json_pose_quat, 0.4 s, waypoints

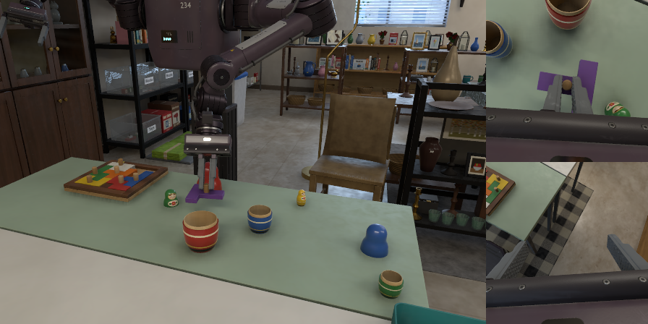R 303 -510 391, 64 22 -73, 54 -81 23, 110. L 516 284 77, 47 16 -87, 32 -95 0, 13. Base. Camera 1236 663 446, -87 -34 -36, -37 93 0
{"right": {"position": [0.303, -0.510, 0.391], "rotation": [0.001, 0.879, 0.306, 0.365], "gripper": 0.110}, "left": {"position": [0.516, 0.284, 0.077], "rotation": [0.042, -0.954, -0.157, -0.254], "gripper": 0.013}, "base": [0.000, 0.000, 0.000]}

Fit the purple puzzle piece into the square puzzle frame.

{"right": {"position": [0.302, -0.511, 0.391], "rotation": [0.002, 0.879, 0.306, 0.366]}, "left": {"position": [0.487, 0.204, 0.097], "rotation": [-0.023, -0.962, 0.076, -0.260], "gripper": 0.000}}
